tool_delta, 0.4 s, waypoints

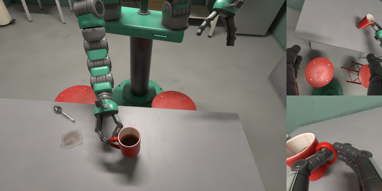R -93 619 333, 21 29 -93, -96 24 -14, 3, tips 0 -12 145, 12 5 145, -12 11 146. L 309 398 674, -21 78 -59, -96 -29 -4, 126, tips 0 75 145, 12 -74 147, -12 -74 147. Camera 717, 3 75 66, 100 -5 0

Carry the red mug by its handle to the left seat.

R461344497503499500497t500520489i500485492m500481491 L500500500
